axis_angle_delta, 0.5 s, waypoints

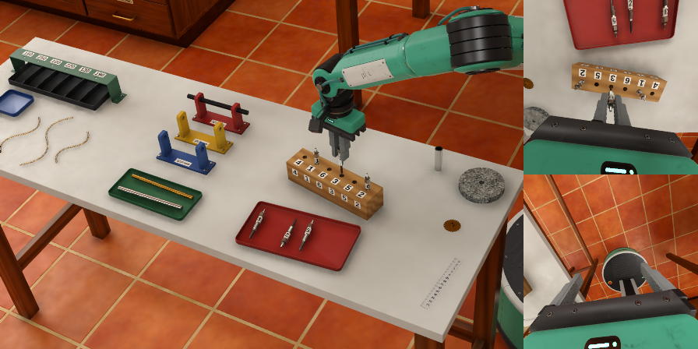R 491 97 267, 0 0 -100, 0 -100 0, 110. L 414 598 125, 0 1 -100, 100 -2 0, 12. Camera -501 1694 1398, 54 -50 -68, -75 -65 -12

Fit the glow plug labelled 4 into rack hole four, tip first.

right position: 0.0 0.0 0.0; rotation: 0.64 -0.77 -0.02 0.1
left position: 6.9 -0.1 5.7; rotation: -0.88 0.46 -0.05 0.5; gripper: 0.0
